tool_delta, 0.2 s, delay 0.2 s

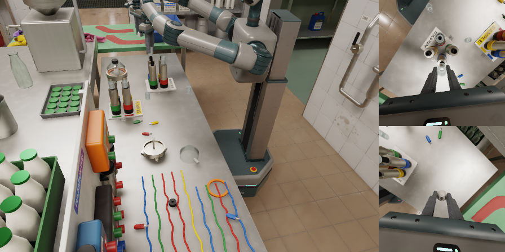R -316 630 1742, 0 100 0, -69 0 73, 31. L -219 648 1518, 0 100 0, -47 0 -88, 28. Base. Camera 888, 2 64 77, 100 -4 0

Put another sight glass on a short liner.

R500500500500500500495 L500501523500500500496 B500500500
